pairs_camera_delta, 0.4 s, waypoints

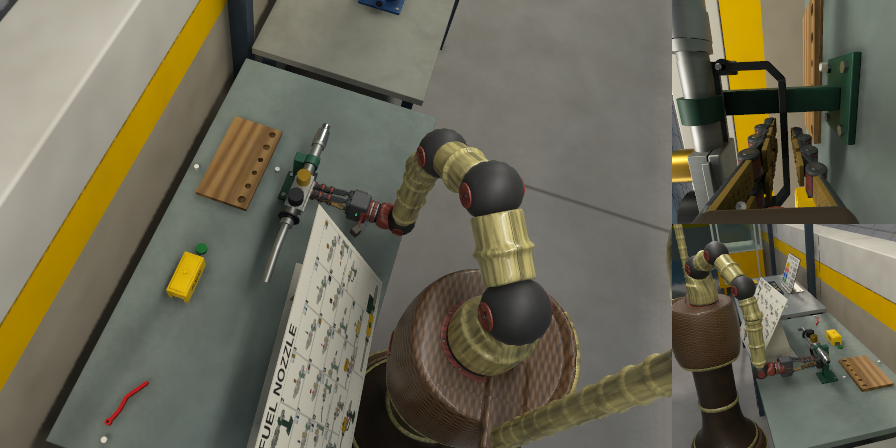R -77 -94 1700, -95 -31 7, -8 46 88, 17. Base. Camera 1556, 9 -45 -89

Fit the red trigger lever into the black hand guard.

position x=+38 y=+9 z=-23 rotation rx=-6.0 ry=-2.3 rz=-2.4 grip=+5
